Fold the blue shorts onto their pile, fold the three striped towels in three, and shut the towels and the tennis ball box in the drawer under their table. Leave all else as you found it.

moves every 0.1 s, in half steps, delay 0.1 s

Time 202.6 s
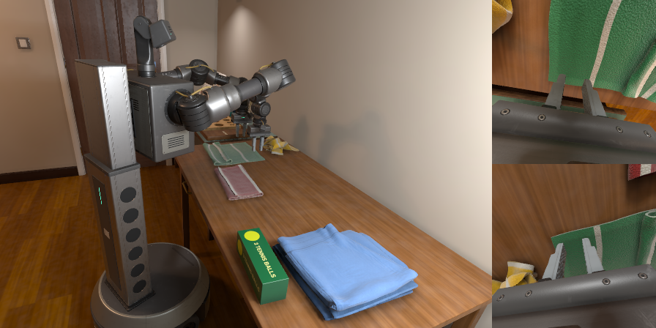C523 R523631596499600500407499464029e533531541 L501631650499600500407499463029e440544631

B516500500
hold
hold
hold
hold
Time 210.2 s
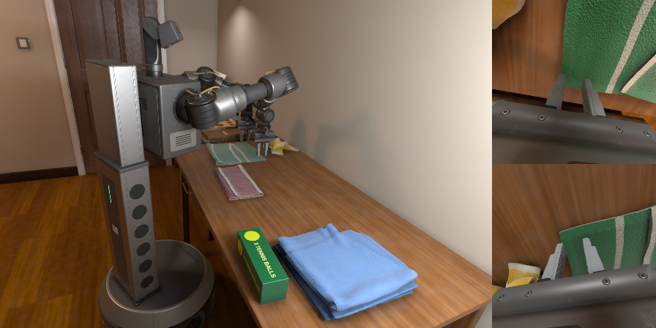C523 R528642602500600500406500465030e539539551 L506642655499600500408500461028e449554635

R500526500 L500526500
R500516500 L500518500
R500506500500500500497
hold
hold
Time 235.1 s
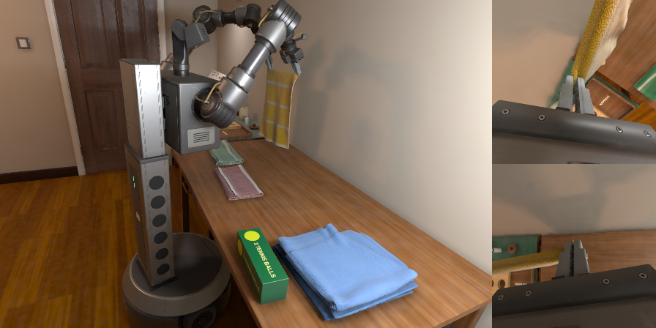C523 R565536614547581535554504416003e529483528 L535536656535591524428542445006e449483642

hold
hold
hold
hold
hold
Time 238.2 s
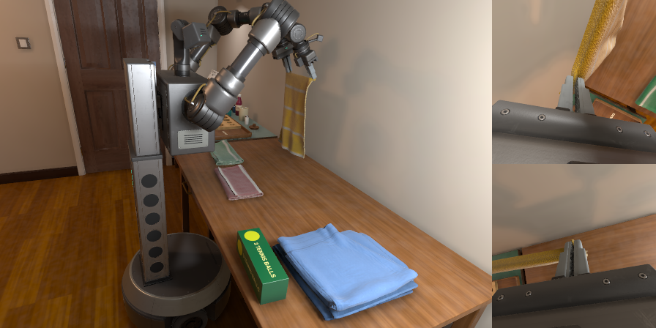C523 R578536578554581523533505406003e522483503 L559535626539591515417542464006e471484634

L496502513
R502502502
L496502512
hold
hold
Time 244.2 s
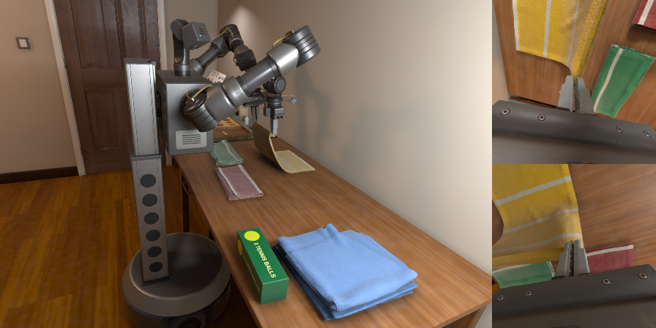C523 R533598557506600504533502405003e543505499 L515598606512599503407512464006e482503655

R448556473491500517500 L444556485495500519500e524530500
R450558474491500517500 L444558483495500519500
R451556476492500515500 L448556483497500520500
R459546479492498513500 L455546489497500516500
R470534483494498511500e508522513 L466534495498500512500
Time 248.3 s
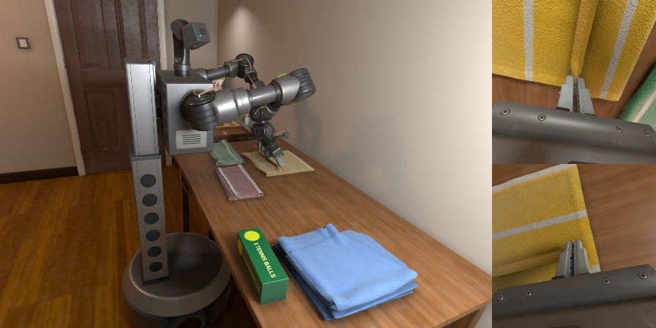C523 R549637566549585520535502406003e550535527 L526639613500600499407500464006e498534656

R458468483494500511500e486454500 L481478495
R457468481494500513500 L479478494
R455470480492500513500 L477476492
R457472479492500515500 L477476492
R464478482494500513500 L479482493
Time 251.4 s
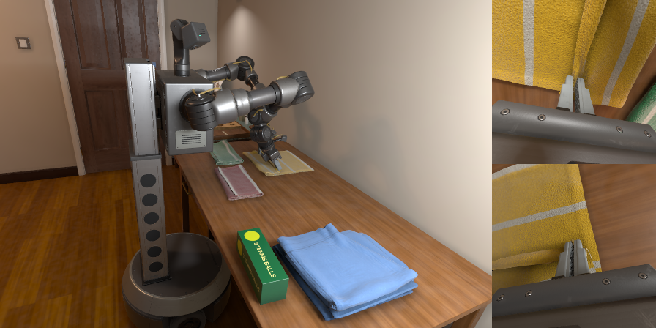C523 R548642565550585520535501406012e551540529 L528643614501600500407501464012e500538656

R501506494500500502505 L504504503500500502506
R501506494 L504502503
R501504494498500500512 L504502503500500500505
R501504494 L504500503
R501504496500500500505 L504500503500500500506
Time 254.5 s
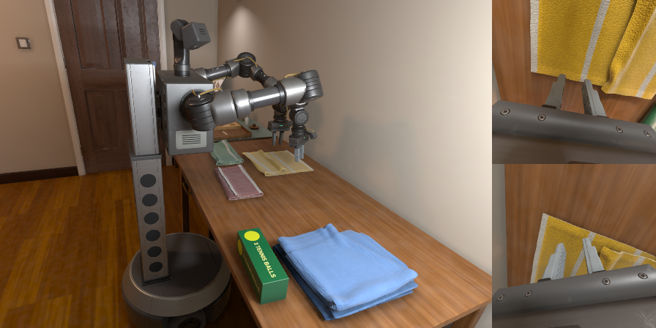C523 R572631571514599503437511423029e555537514 L551632624500600500407500464029e502533649

R535508512500536510500 L534506514
R534510514500538510500 L534508514e515528484
R534512516500538510500 L536508516
R532514515500536510500 L534510516
R527512510501530508500 L531508511
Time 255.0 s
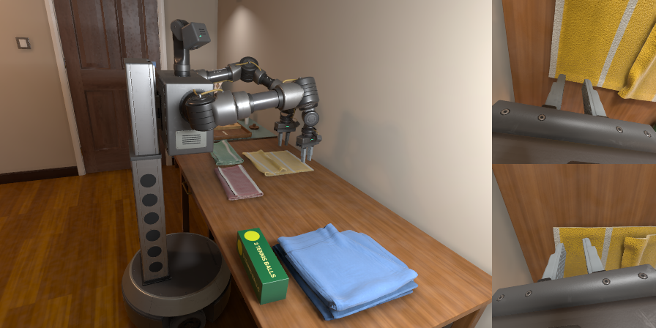C523 R582634575504600500412503452029e554545524 L561634628500600500407500464029e506540643

R519510507501522504500 L521508507
R512504504 L512504504e505514495
L504500503e502510500
R500498502500500500500
hold
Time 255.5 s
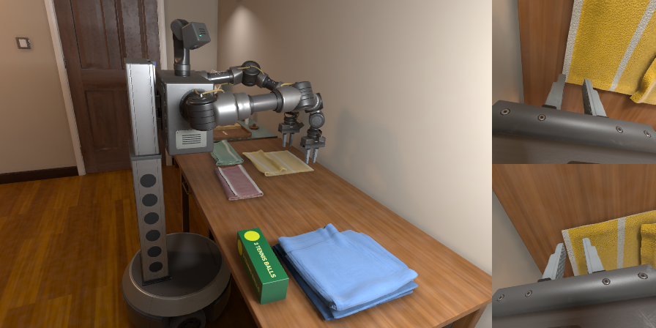C523 R586636576500600500407500464029e553548527 L565636629500600500407500464029e507543641

hold
R481498495 L482496489
R457496489500500500497 L463494480
R436494485e515484456 L444494469
R422494483e513482458 L432494458500500500497
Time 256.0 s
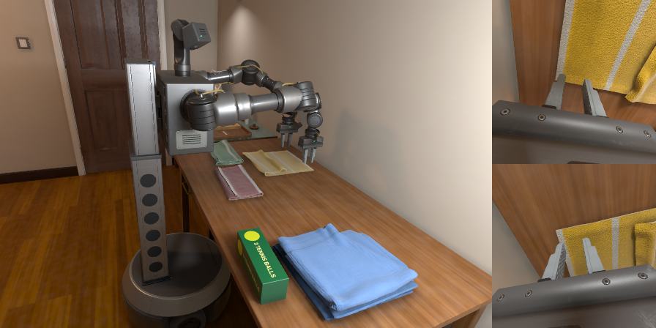C523 R582635575500600500407500464029e554547523 L561635627500600500407500464029e506541644

R416494482e510484463 L427496454
R416498482e504478474 L427498454
R413502484e501480484 L427502450
R412508482e502494488 L427508448
R422520483 L435520451
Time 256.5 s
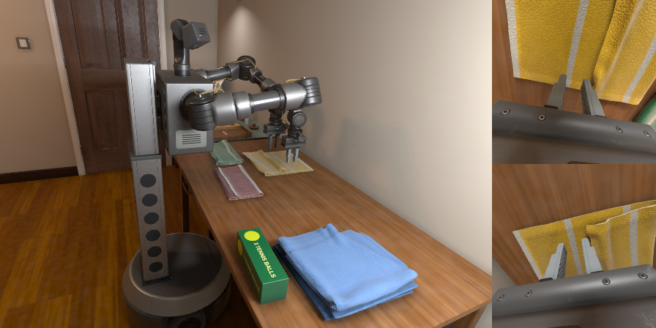C523 R560635571501600500407501464026e556542515 L542634615500600500407500464026e501537653

R439534488 L448534461
R466542495 L471544479
R488544498 L489542492
R498526500 L500526500
hold
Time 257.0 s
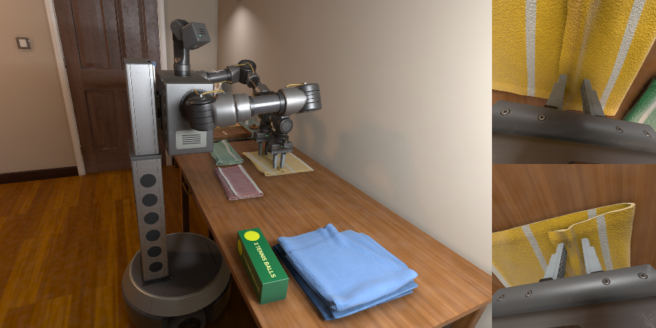C523 R546644569500600500407500464026e557548515 L531644607500600500407500464026e503543652

R500502500
hold
R502502500500500500507 L500502500500500500506
L500502500
R504502501500500500514 L502502500500500500511
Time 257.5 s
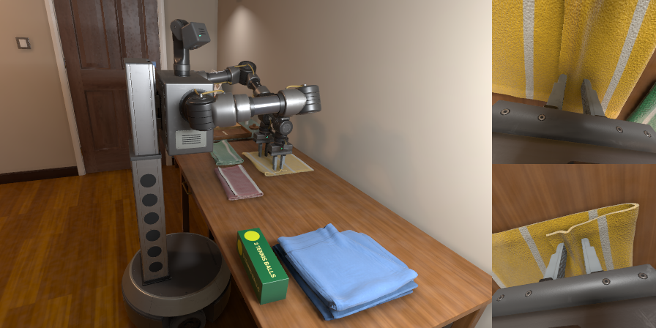C523 R546644569500600500407501464026e557548515 L531644607500600500407500464026e503543652

hold
R504502501500500502507 L504502503500500500506
hold
R504502501
hold
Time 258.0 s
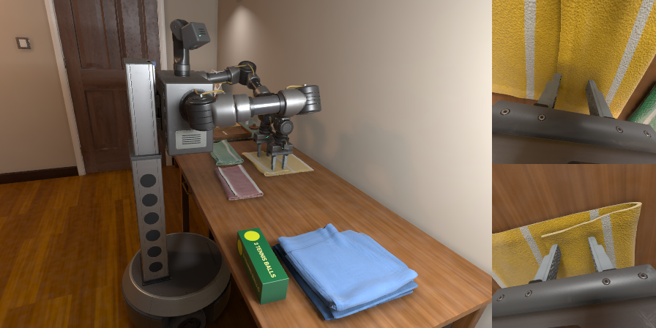C523 R547644569500600500407500464047e557548515 L531644607500600500407500464042e503543652

hold
hold
R504484501 L506482503
R512466504 L511466508
R537458508 L531458521
R563462512500500500496 L553464537500500500496
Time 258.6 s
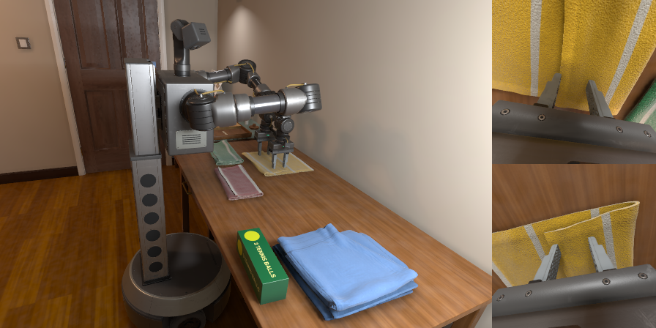C523 R549639569500600500407500464047e557545514 L533639609500600500407500464042e502539653

R581476515e494482509 L569476550
R589492516500500500489e493490517 L575492553500500502491
R590500517 L576500553
R589502516500500498494 L575504551500500500496
R581508515 L570508544
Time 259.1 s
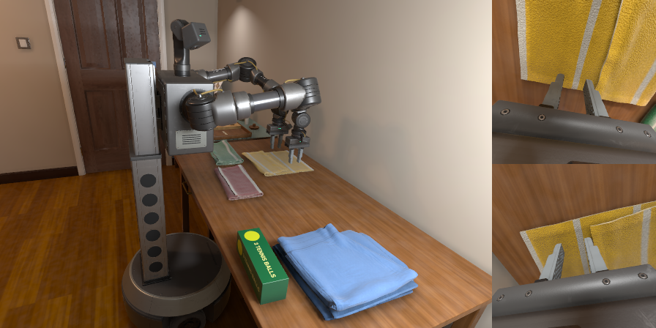C523 R569635573499600500407499464035e555543517 L550635620499600500407499464033e503539650

R570514516 L561514538
R553526513 L546526528502500498500
R533534509 L530534517
R515524505 L513522506
hold
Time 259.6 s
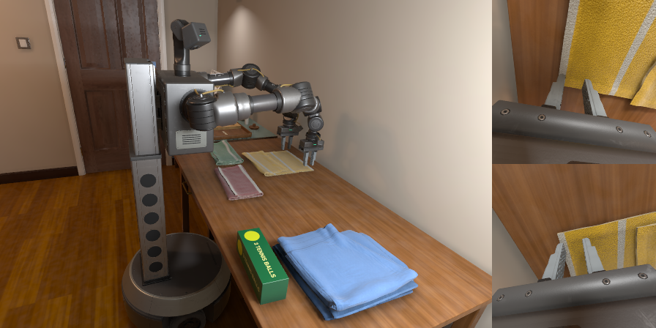C523 R586641576500600500407500464029e553550528 L565641629499600500407499464029e508547641

L498500500500500498500
L498500500
hold
R500502500
R500508500 L500506500
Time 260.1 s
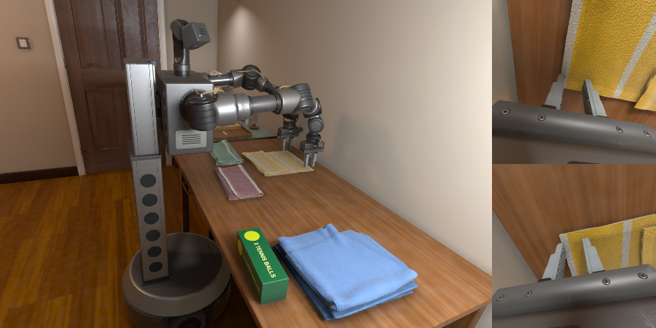C523 R586641576500600500407500464029e553550528 L565642629500600500407500464029e508547641

R498514500 L500514500
R498516502 L500518502
R500516502 L500516502
R500510500 L500510502
hold
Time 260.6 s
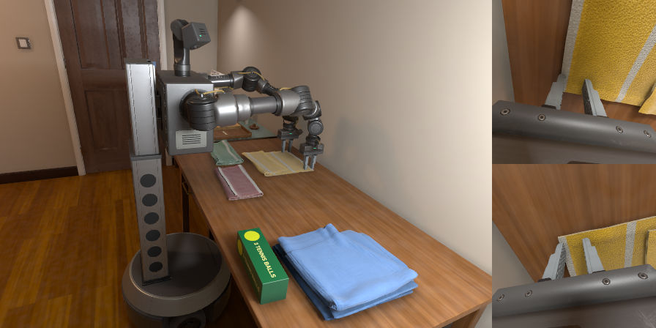C523 R586645576500600500407500464029e553552528 L565645629500600500407500464029e508550641

L500504500
hold
R500504500500500500495 L500504500500500500494
L498504500
R498504500500500500490 L496504499500500500490
R496504499 L496504499
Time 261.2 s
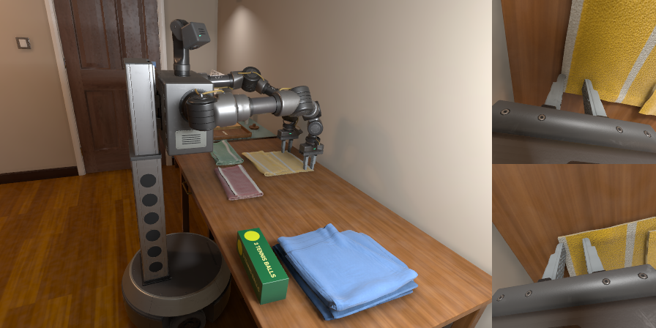C523 R585645576500600500407500464020e553552528 L564645629500600500407500464021e508550642

R496504499500500500494 L496504499500500502494
R494504497 L494504499
R494504497500500500496 L494504499500500500496
R494504497 L494504499
R496504497500500502497 L494504499500500500497
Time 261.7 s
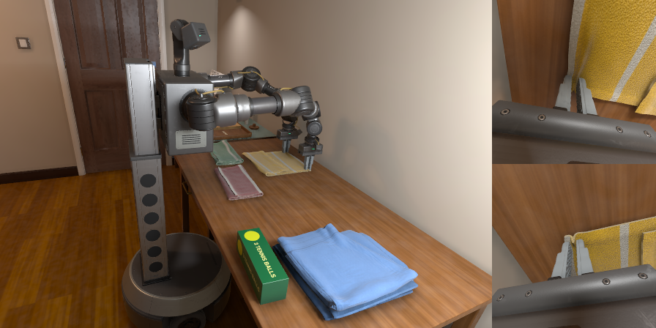C523 R584645576501600501407501464010e553552527 L563645628501600500407501464010e508549643

R496504497 L494504499
R496504497 L496504499
R494504497498500500495 L494504499
R494504497
L494504499
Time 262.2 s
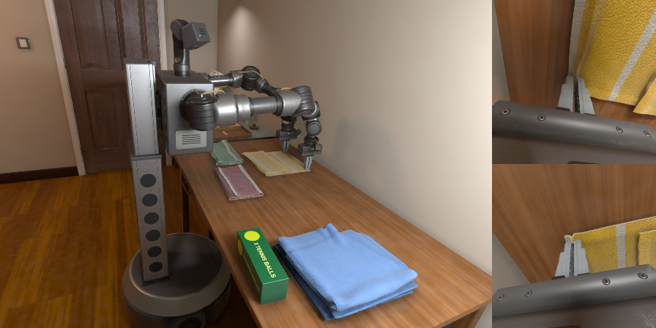C523 R583645575500600500407500464003e554552526 L562645628501600500407501464005e507549644

hold
hold
hold
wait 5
R498488498 L496488499
R497470495 L494472497
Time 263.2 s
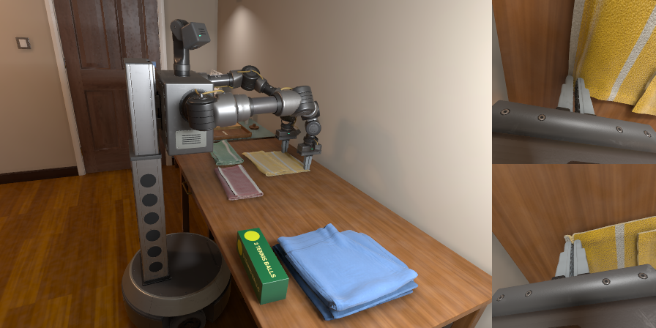C523 R583644575500600500407500464003e554551526 L562644628500600500407500464005e507548644

R491452494500500498500 L490452496
R483442491503500496500e505450472 L483442493500500498500
R474442488503500494500 L471442489503500492500
R466448486504500490500 L462448486506500489500
R460456483504500488500 L456456485506500487500
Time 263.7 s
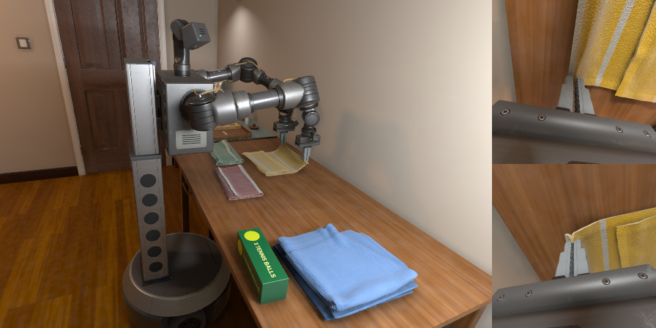C523 R577630573506600502407506464003e555540517 L556630626506600502407506464005e502536651

R457462481506500487500 L454462482506500487500e469454531
R453472480507500485500 L449472479507500485500
R449480479507500485500 L445480479507500485500
R449490479507500485500 L443490479507500485500
R449498479507500483500 L443496479507500485500
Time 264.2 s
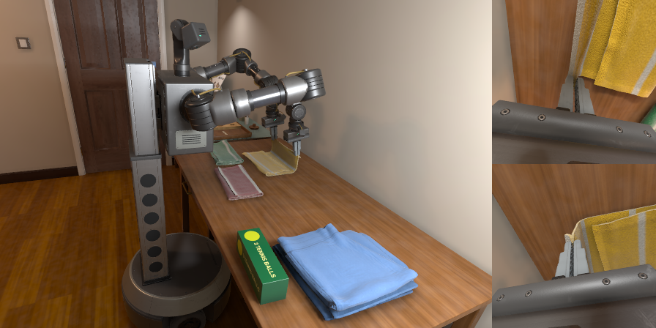C523 R566624569518598508408519465003e556534508 L544624621518598507409520465005e496529657

R447502479507500483500e496486497 L443502479507500483500
R447502479507500483500 L443504479507500483500
R447508479505500483500e493486521 L443510479507500483500
R449518479505500483500e483480544 L445518479507500485500
R453528480507500483500e481488556 L449528479508500485500
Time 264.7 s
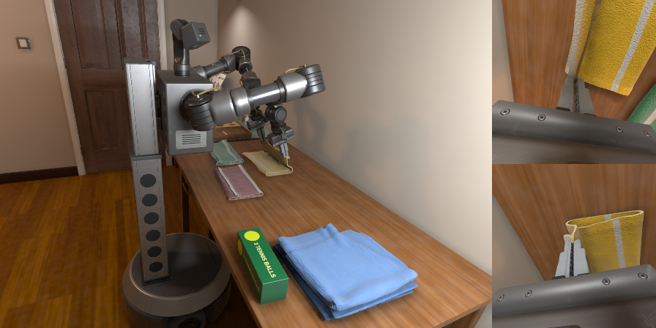C523 R550625563535593514414538467003e554529511 L527625615536593513414538467005e496526655

R458536483507500485500 L454536482507500485500
R464544486504500487500e484524570 L462544484506500487500
R471550489504500488500e475520581 L470550487506500489500e543530420
R481546493504500490500e477522567 L479546493503500492500e535518423
R489534494e485526544 L488534496503498496500
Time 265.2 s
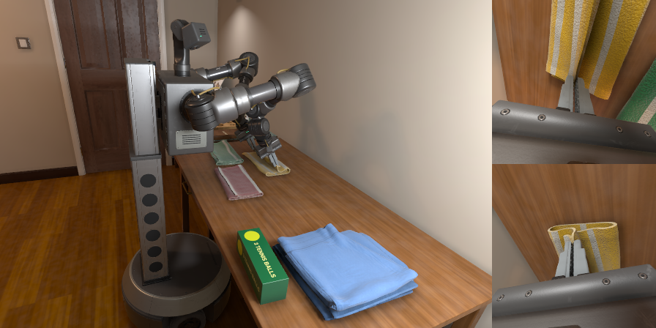C523 R542636560545587518418549469003e550533526 L518636612546587517418549469005e505532640

R494520497500500498500e495518519 L494518499502498498500
Re499508504 L498506500
hold
hold
R500498498497500506515 L500498502497500508512
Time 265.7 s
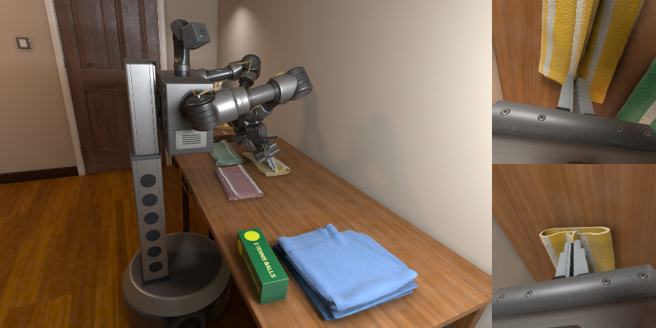C523 R541639560546587518419550469003e549536531 L517639611547587518419550469005e508534633

R502494498494500513525 L502496502493500515523
R504492503491500521500 L506492501493500521500
R505492505488500526530 L506492499490500527528
R503492505487500530500 L509492497487500530500
R503492507489500531507 L509494497487500530506
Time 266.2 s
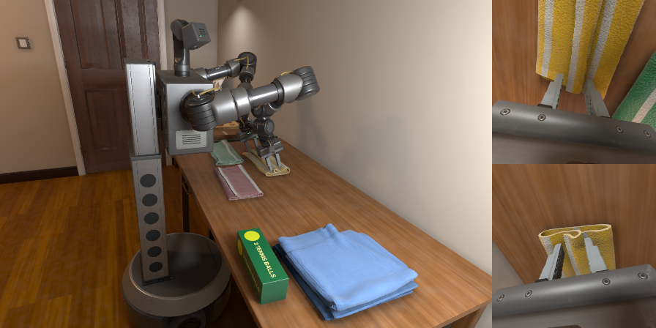C523 R542638560531594511412533466036e553534520 L518638611531594513412533466036e503532646

R501492508489500531500 L507494497487500530500
R501494506489500531503 L507494497487500528503
R501496504490500525500 L505496497488500524500
R502496502493500517500 L502498498491500517500
R500498502 L502498498496500510500
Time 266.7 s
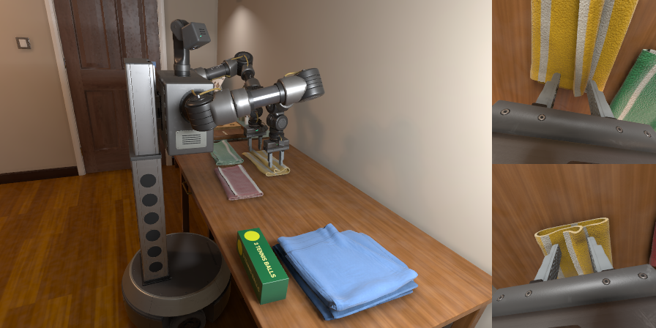C523 R542636562504600502407505464045e555535511 L520636611505600502407505464045e498533657

R498500502500500502500
R498500500
hold
R500500500500500502500 L498502500
R502504502497500508500 L498504498497500506500
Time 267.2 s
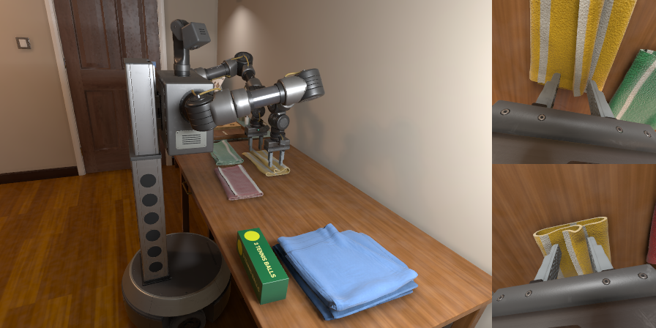C523 R542636562503600502407503464045e555535511 L520636611503600502407503464045e498533656

R502508502493500515500e498506510 L497508495493500515500
R500512502490500523500 L497512495488500524500
R496514501490500527500 L492514497487500528500
R488516496488502526500 L485512493490500527500
R481512493490500523500 L477508490490500523500
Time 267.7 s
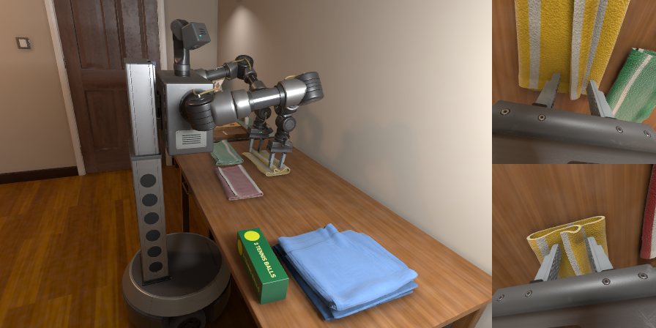C523 R541639562483598493408482465045e556539513 L518639609483598493408481464045e499538657

R472504487493500515500 L471504489493500515500e502506498
R466498486497500508500 L465500488497500508500
R462496486499500504500 L464496486
R460494483499500504500 L466494486500500502500
R462492484 L468494487
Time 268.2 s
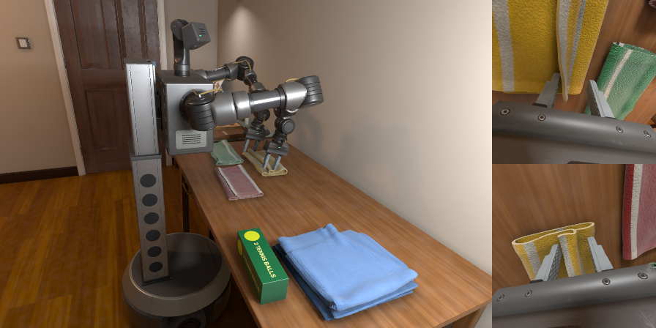C523 R532639559475596491410473465045e557541512 L509639606475596490410473465045e499538658

R466490486 L470490487
R469488489501500496500 L471486489500500498500
R473484490501500494500 L473484490501500494500
R475478492504500490500 L477480492504500490500
R479476493506500489500e492470499 L481474493506500489500
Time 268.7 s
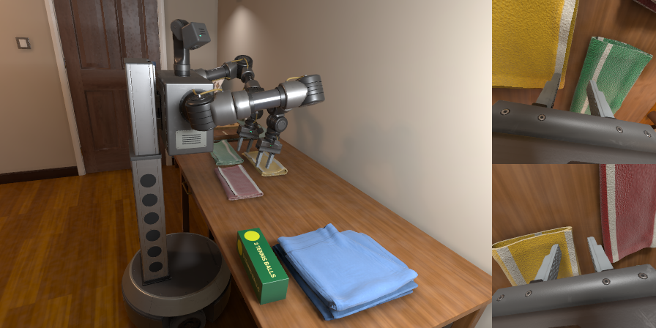C523 R524635556479597492409477465045e556538510 L502636604479597491409477465045e497535659

R485478493504500490500 L485474493504500490500
R491482494503500494500 L488480496503500494500
R494490497
R498496500500500498500 L500498500500500498500
hold
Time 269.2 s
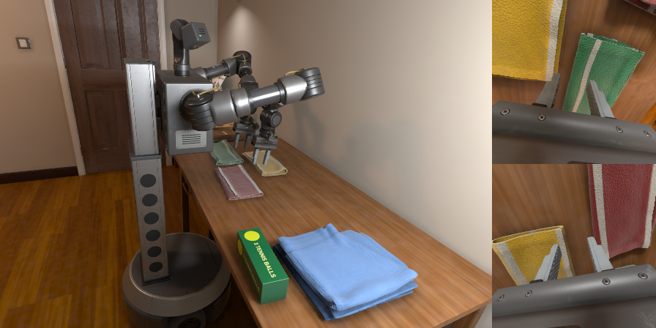C523 R522632555484598494408483465045e555533510 L499632603484598494408483464045e497531658

hold
hold
hold
B498500500
B493500500
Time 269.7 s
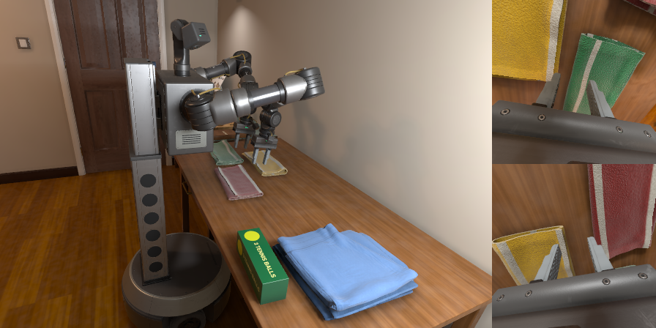C523 R521632555484599494408483465045e555533510 L499632603484599494408483464045e496531658

B485500500
L496498497 B477500500
B470500500
B463500500
B456500500
